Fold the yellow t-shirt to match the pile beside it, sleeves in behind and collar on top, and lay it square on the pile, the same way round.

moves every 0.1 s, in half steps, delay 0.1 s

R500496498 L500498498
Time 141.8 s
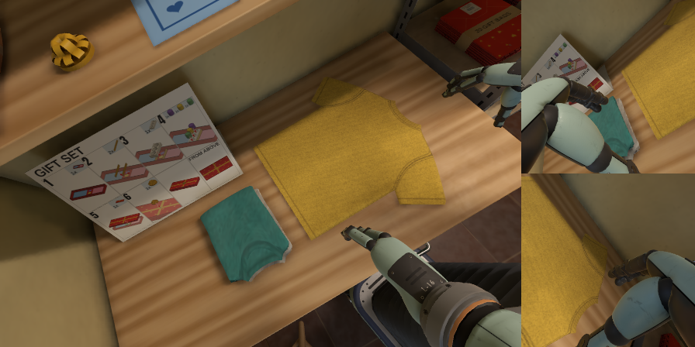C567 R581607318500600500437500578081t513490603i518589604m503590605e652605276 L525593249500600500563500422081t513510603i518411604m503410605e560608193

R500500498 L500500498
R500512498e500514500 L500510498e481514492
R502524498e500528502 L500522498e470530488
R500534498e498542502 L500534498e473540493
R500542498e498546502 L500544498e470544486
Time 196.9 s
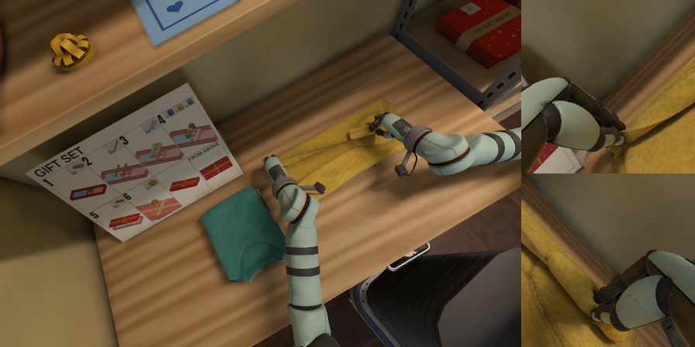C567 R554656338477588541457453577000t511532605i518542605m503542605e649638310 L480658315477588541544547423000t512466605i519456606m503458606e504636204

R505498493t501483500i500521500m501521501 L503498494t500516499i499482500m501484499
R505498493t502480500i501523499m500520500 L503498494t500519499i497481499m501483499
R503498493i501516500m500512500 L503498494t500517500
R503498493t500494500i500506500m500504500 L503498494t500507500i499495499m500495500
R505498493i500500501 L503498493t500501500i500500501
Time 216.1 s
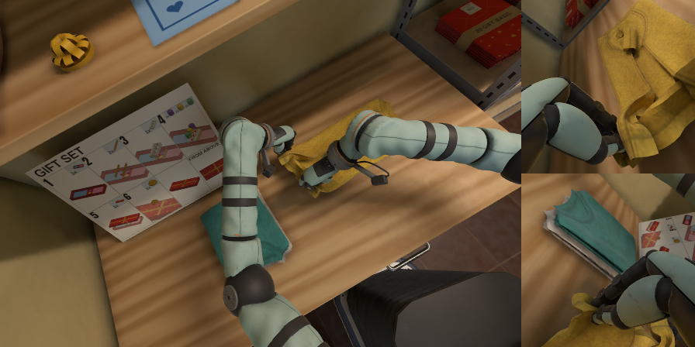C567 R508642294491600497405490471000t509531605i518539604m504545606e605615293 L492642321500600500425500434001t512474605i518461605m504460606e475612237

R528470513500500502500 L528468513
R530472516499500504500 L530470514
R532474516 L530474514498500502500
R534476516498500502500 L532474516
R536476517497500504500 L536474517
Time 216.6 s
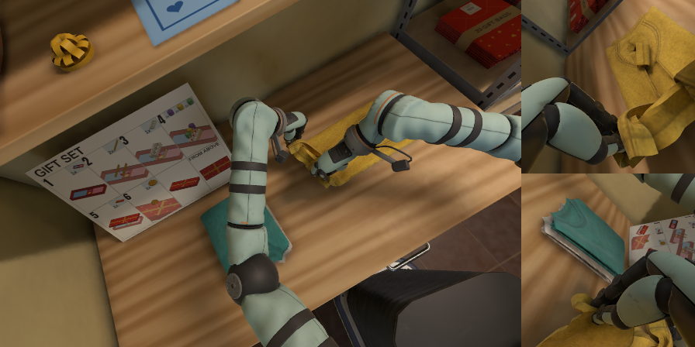C567 R516634298488599496405487471000t509531605i518539604m504545606e612613297 L500635325499600499426498433001t512474605i518461605m504460606e478607242

R535478519 L536476517500498502500
R535480519500498502500i496475483 L535478519
R534482516500498502500 L534482516
R522488510 L522488510
hold
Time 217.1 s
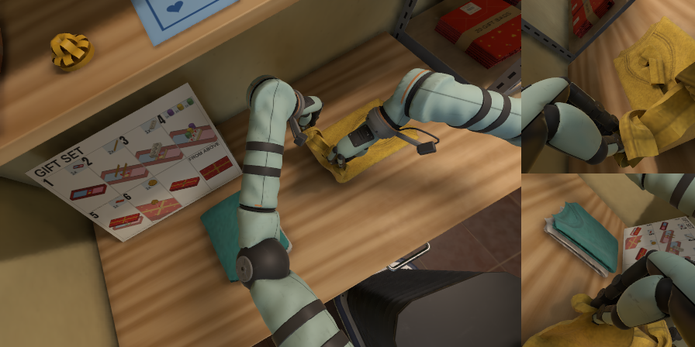C567 R525629303485599495406485470000t508531605i518538604m504545606e620613300 L509630331498600498426497432001t512474605i518461605m504460606e483604248

L501496496500500500500
hold
hold
hold
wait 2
B500499500
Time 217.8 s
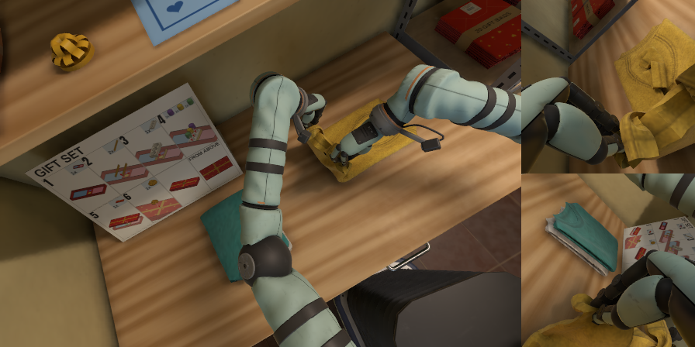C567 R525629303486599495406485470000t508531605i518538604m504545606e620612300 L509629331498600498426497432001t512474605i518461605m504460606e483604248

B502490500
B504475500
B505461500
B507452500
B508449500
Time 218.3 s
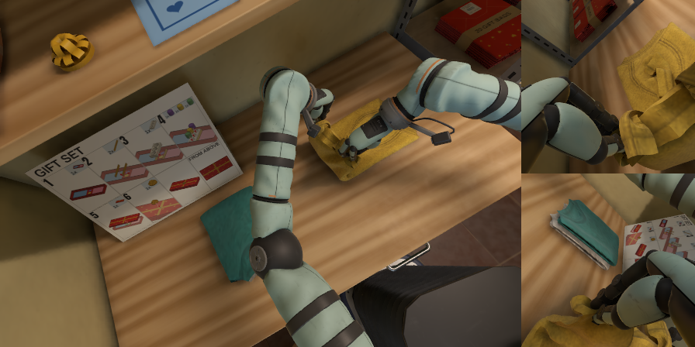C567 R539629311486599495406485470000t508531605i518538604m504545606e634613308 L523629339498600498426497432001t512474605i518461605m504460606e497603256

B507452500
R493498493500500500500 B506461500
B504475500
R491496492 B501489500
hold
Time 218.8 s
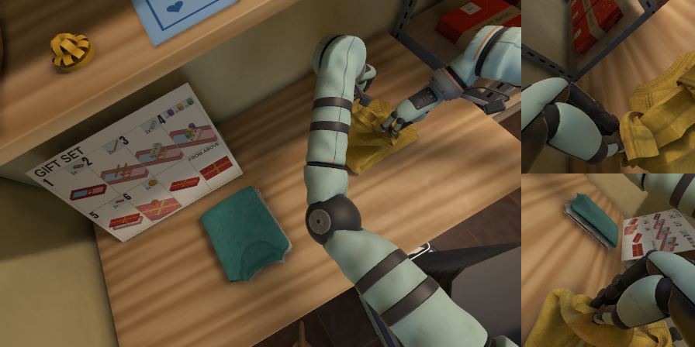C567 R555629320485599494406484470000t508531605i518538604m504545606e649613317 L539629348497600498426497432001t512474605i518461605m504460606e512604264

hold
hold
hold
hold
hold
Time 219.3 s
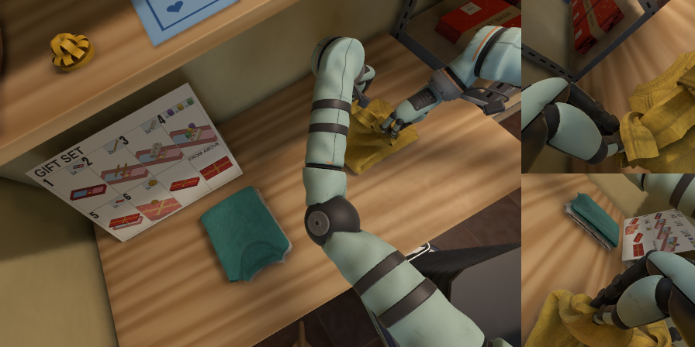C567 R554629320485599495406484470000t508531605i518538604m504545606e649613316 L538630347498600498426497432001t512474605i518461605m504460606e512604264

hold
hold
hold
R513504508498500510500 L513502508495498505500
R523510519494500519500 L523508519492496509500
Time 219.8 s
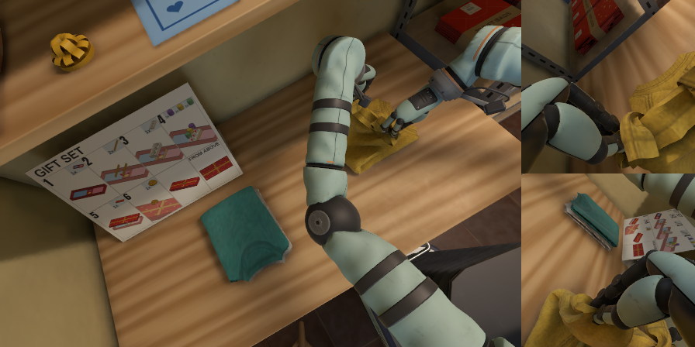C567 R554629320484599495406483470000t508531605i518538604m504545606e651614316 L538630347498600498427496432001t512474605i518461605m504460606e514603265

R529514520495500515500 L529512520495498507500
R528516515499500508500 L528514515497498504500
R526516513499500504500 L526514513
R524518511500500502500i496476484 L524518511500500502500
R524520511500500502500 L524520511
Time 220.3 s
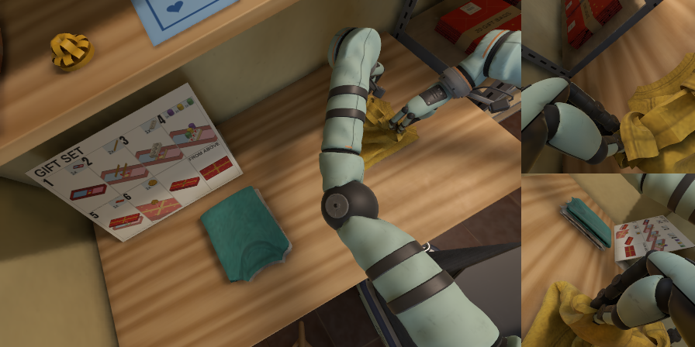C567 R561634325474596492408473471000t508531605i518538604m504545606e659621314 L545634353493600493428491431001t512474605i518461605m504461606e521602271

R522520512500500502500 L524520511500500502500
R521522510500500502500 L521522510
R519524510499500504500t511544472 L519522508500498502500
R517524507 L517522505
R517524507500500502500 L515524505
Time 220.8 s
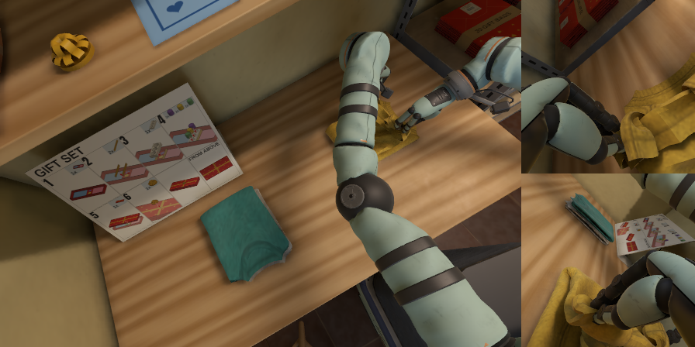C567 R567642328472595491409470471000t508532605i518538604m504545606e663626312 L551642356492599492429489431001t512474605i518461605m504461606e528603273

R513526506500500502500 L513526505500500502500
R511526504500500502500 L511524504
R508514501500500502500 L508512499
L503500496
hold
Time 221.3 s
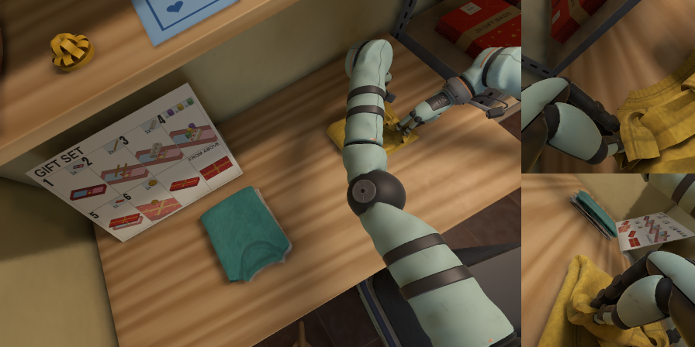C567 R569648330470595490410468471000t508532605i518538604m504545606e665629310 L553648358491599492429488431001t512474605i518461605m504461606e531604274

hold
hold
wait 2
R498498498 L501496494
hold
hold
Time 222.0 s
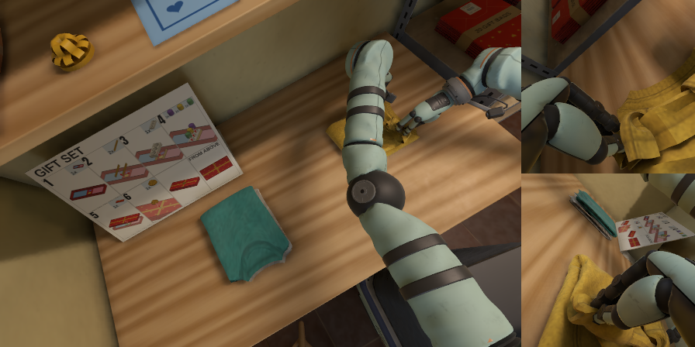C567 R569648330470595491410468471000t508532605i518538604m504545606e665629310 L554647357491599492429488431001t512474605i518461605m504461606e531605274

R501496496
hold
hold
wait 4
R502502498500500502500 L500502498
R504508499499500506500 L502508498
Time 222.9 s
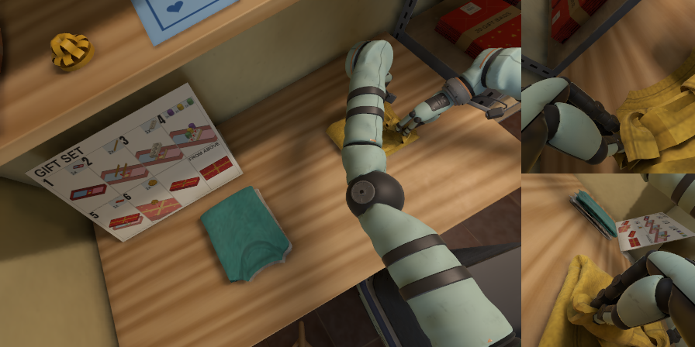C567 R569648330469594490410467471000t508532605i518538604m504545606e665629309 L553648358491599492429488431001t512474605i518461605m504461606e531605274

R506512499497500507500 L504512499
R508516499497500507500 L504516499500498498500
R508516499499502508500 L504516499i495526482
R508516499499502508500m500483491 L504514499
R507514497499500508500 L502512498
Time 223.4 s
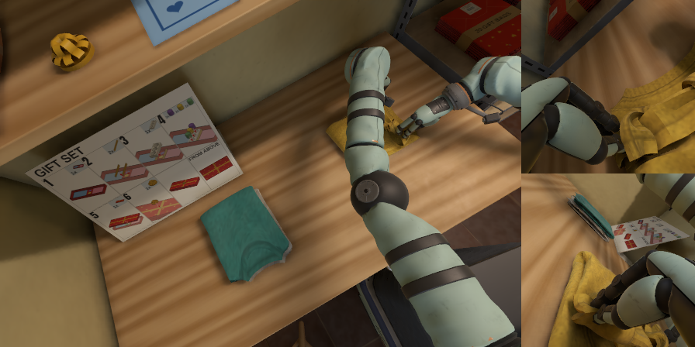C567 R571653330462592488412461473000t508532605i518538604m504545606e668634306 L554653358492599492429489430001t512474605i518461605m504460606e534606275

R505510497499500506500 L502510498
R502504498499500504500m500483490 L503504496
hold
hold
R500498498
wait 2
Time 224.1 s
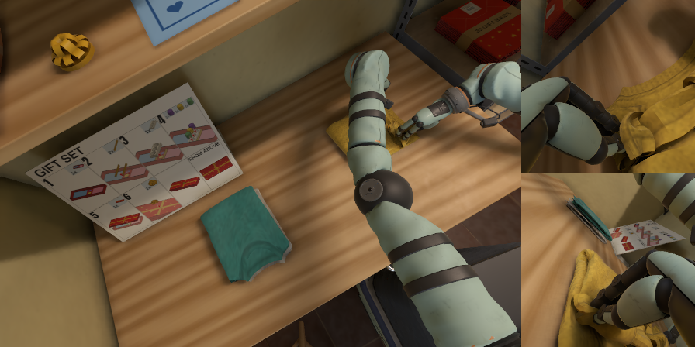C567 R571655330459591488414457473000t508532605i518538604m504545606e668636304 L555655359492599492429489430001t512474605i518461605m504460606e535606275

R502498498501500496500t511541475i497479486m501485491 L502496498502500498500t506460478i496523485m501513491
R504498501501500492500t507522490i499495496m500497496 L504498499503500496500t503475490i499507496m500500497
R506496501503500493500t506496499i500516502m500512499 L505498497t501500499i500484502m500482501
R506496501503500493500t506483500i500523502m501516499 L505498497502500498500t500512500i501477501m500478499
R504498501501500492500t506479500i499523500m501518500 L506496499504500499500t500515500i498479499m500479499
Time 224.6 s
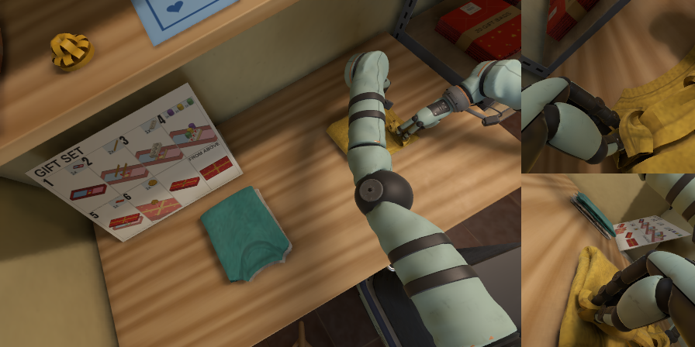C567 R573655331465593489411464472017t512525604i518554606m503557605e669634306 L556655359494600494429491430020t513476604i519445606m503443606e535607275

R504498501502500490500i499518499m500511500 L506496499i498484498m500488498
R504496501504500491500t500493499i500507499m500505500 L506496499502500498500t500506500i499494499m500496499
R504496501503500493500t500499500 L504496499503500496500t500501500
R504498501501500492500m500499500 L505498497i500501501
R504498501501500492500 L507498497502500498500
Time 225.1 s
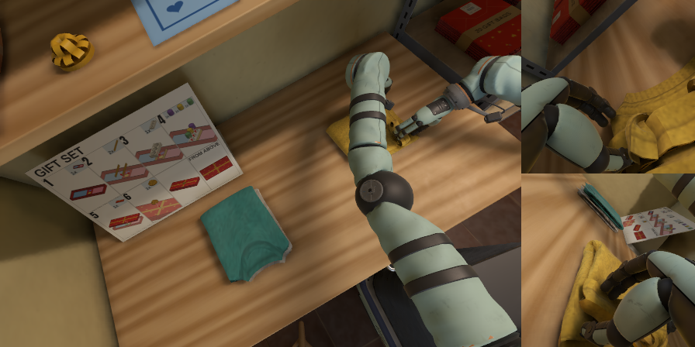C567 R574655332473596491408472472038t513514604i518564605m504564605e668631308 L557655360496600496429494430037t513485604i518436605m503436605e535607275

R506498501503500493500t500501500 L506498499502500498500
R506496501504500491500 L506496499502500498500
R504496501502498490500 L506496499503500496500
R504498501501498492500
L503496496502500500500
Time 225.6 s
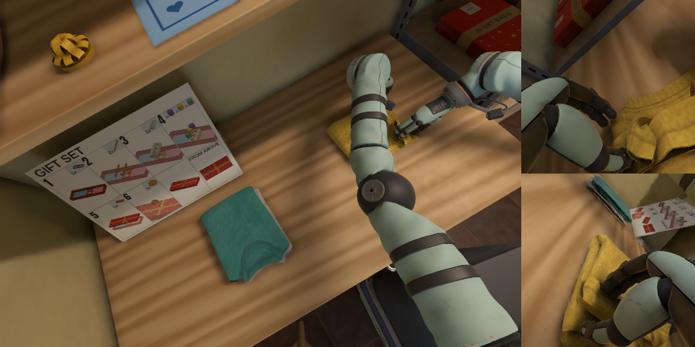C567 R575656332480598493407479470037t513515604i518564605m504564605e668629310 L559656361498600497429497430036t513485604i518436605m503436605e536607275

L501496496502500500500
hold
hold
R504498499502502498500 L505496497
R506498501503502494500 L508496499502500498500
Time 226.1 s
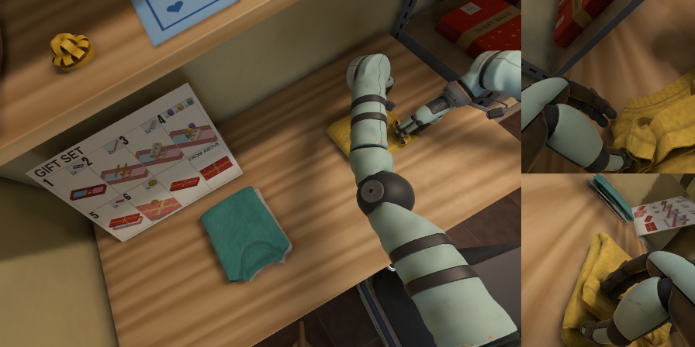C567 R576656333481598494406480471037t513515604i518564605m504564605e668628310 L559656362498600498429497430036t513485604i518436605m503436605e536608275

R509496504503500493500 L512496500
R511496504503500493500 L512496502502500498500
R511498504501500492500 L514496503502500498500
R513498505501500492500 L514496503503500496500
R513496505503500493500 L514496503
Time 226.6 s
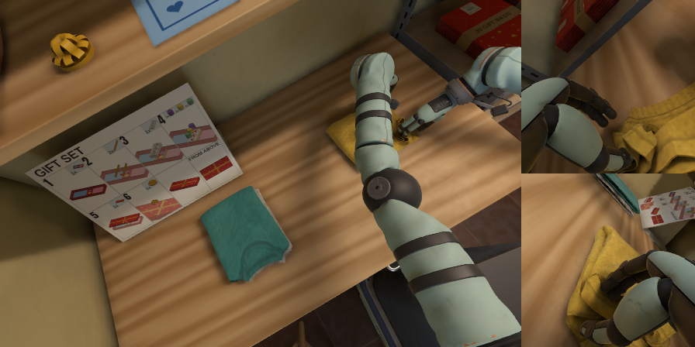C567 R579656334488599496405487471037t513515604i518564605m504564605e669626312 L562656364500600500429500430036t513485604i518436605m503436605e539607276

R513496505504500491500 L514496503502500498500
R511498504504500491500 L514496503504500499500
R511498504503500493500 L512496500
R509496504503500494500 L510496500502500498500
R507496503503500494500 L508496499
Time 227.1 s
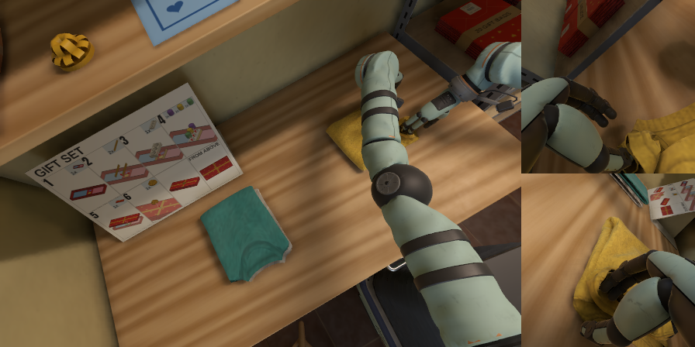C567 R583656336495600499405495470036t513515604i518564605m504564605e670623313 L566656366502600502429503430036t513485604i518436605m503436605e543605277

hold
hold
hold
L501496492500500498500
hold
R499498496
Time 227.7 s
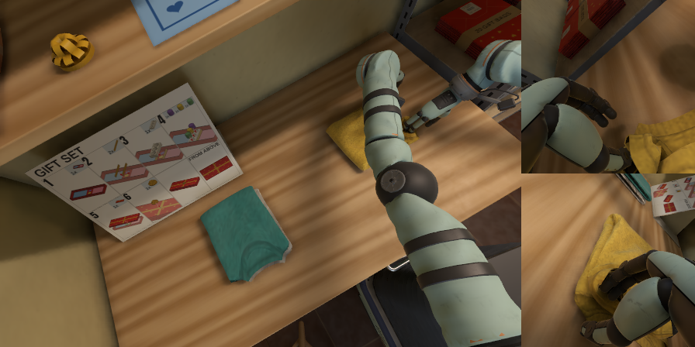C567 R583656337497600500405497470036t513515604i518564605m504564605e670623314 L567656366503600502429504430036t513485604i518436605m503436605e544605278

L499494494
hold
hold
hold
R504496501 L505496497502498500500
R509496504 L509496498502498498500
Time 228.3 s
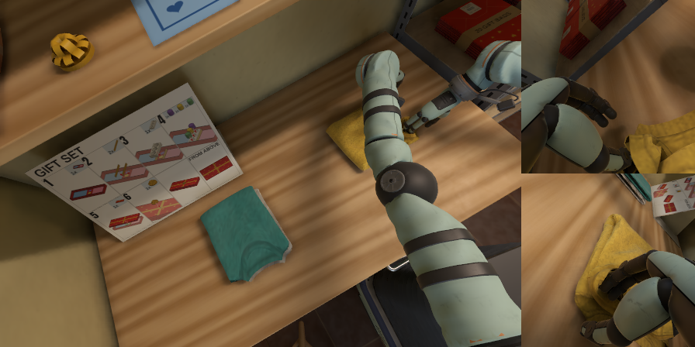C567 R584656337497600500405497470036t513515604i518564605m504564605e670623314 L567656366503600503429504430036t513485604i518436605m503436605e544605278

R513496506 L511496498502498498500
R513496506 L512496500504498499500
R515496507 L514496501505496497500
R515496507498500500500 L514496501503496496500
R513496505 L514494501505496497500
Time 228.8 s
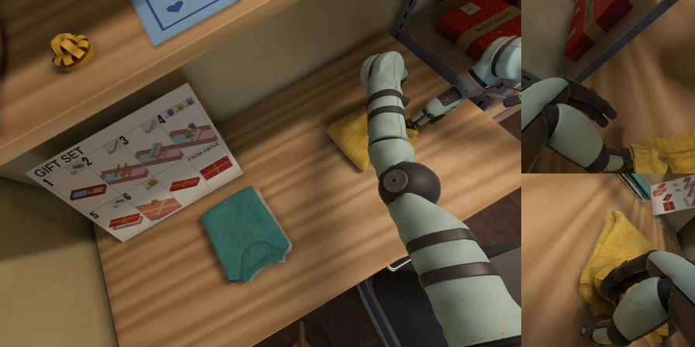C567 R587656339497600499405497470036t513515604i518564605m504564605e673622314 L570656368505600506431508428036t513485604i518436605m503436605e546605278

R513496505 L512494500505496497500
R511494504 L510494500505496497500
R512492502500502500500 L511490498505496495500
R512490502500506500500 L509488498505498495500
R510486500500506500500 L507486495505498497500
